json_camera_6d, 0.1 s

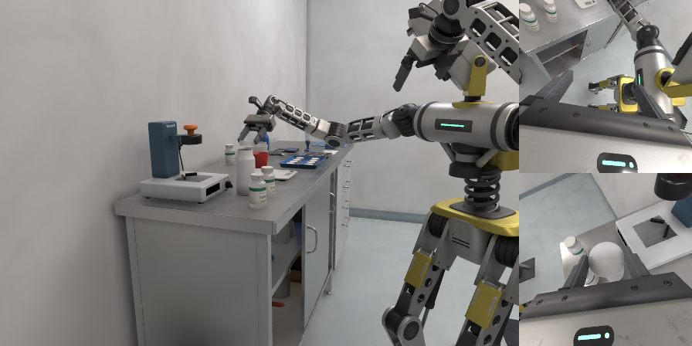R -40 -122 1317, -44 72 -54, -83 -10 54, 61. L 386 -227 865, -2 49 87, 94 -30 19, 110. Camera 1257, -2 -98 -21
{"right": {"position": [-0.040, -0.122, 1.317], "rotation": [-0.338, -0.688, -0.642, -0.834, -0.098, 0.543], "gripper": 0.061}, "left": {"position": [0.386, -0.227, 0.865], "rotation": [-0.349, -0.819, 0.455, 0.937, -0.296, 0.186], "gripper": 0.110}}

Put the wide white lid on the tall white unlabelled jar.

{"right": {"position": [-0.046, -0.115, 1.308], "rotation": [-0.322, -0.704, -0.633, -0.834, -0.105, 0.542], "gripper": 0.048}, "left": {"position": [0.386, -0.227, 0.865], "rotation": [-0.349, -0.819, 0.455, 0.937, -0.296, 0.186], "gripper": 0.110}}
